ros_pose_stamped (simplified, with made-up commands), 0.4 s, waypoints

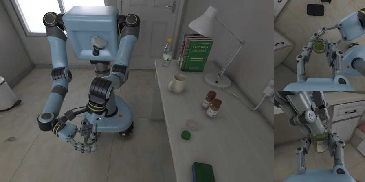R 687 93 0, 34 92 -21, 94 -35 0, 40. L 684 85 52, 24 -31 -92, -79 -61 0, 33. Camera 1018 272 573, -77 1 -64, -1 100 2
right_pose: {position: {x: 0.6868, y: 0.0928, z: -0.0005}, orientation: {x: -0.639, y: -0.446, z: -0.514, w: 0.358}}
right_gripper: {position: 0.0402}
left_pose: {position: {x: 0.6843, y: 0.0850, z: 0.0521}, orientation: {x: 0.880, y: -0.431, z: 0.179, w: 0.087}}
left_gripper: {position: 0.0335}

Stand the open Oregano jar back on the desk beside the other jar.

right_pose: {position: {x: 0.6865, y: 0.0935, z: -0.0002}, orientation: {x: -0.640, y: -0.446, z: -0.513, w: 0.359}}
right_gripper: {position: 0.0705}
left_pose: {position: {x: 0.6842, y: 0.0846, z: 0.0514}, orientation: {x: 0.879, y: -0.432, z: 0.181, w: 0.086}}
left_gripper: {position: 0.0001}
